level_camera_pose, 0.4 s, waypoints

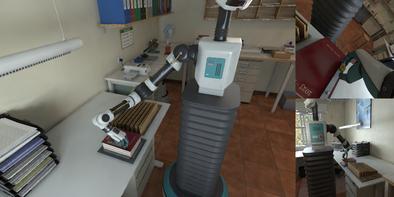R -193 768 738, 0 100 0, 98 0 -22, 32, tips 15 23 124, 23 70 125, 6 70 125, -10 40 66, -21 39 60. Base. Camera 864, -2 51 86, 100 4 0
R452692435500600500598500478032t500500500i500500500m500500500r500500500l500500500 B500500500

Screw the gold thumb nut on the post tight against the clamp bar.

R452692435500600500598500478029t500503500i500499501m500499501r500500499
